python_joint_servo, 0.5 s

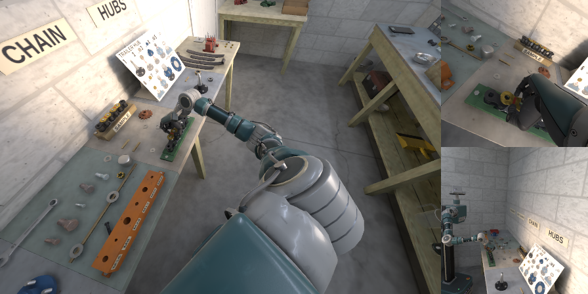R joints 32 38 -26 86 65 -67 -10, 589 -185 71, -11 19 -97, 86 51 0, 10, tips 18 29 107, 18 63 108, 7 44 65, -10 42 58, -22 41 52. Torso joints 779. Base. Camera 105 -52 637, 40 -37 -84, -68 -73 0
arm.servo_j([0.566, 0.670, -0.462, 1.501, 1.140, -1.177, -0.178])
arm.gripper.move(0.010)
arm.move_thumb(0.018, 0.029, 0.107)
arm.move_index(0.018, 0.063, 0.108)
arm.move_middle(0.007, 0.044, 0.065)
arm.move_ring(-0.010, 0.042, 0.058)
arm.move_little(-0.022, 0.041, 0.052)
torso.move(0.779)
base.move(0.000, 0.000, 0.000)

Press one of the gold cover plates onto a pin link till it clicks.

arm.servo_j([0.549, 0.666, -0.461, 1.492, 1.136, -1.150, -0.196])
arm.gripper.move(0.006)
arm.move_thumb(0.017, 0.030, 0.104)
arm.move_index(0.019, 0.059, 0.106)
arm.move_little(-0.021, 0.041, 0.053)
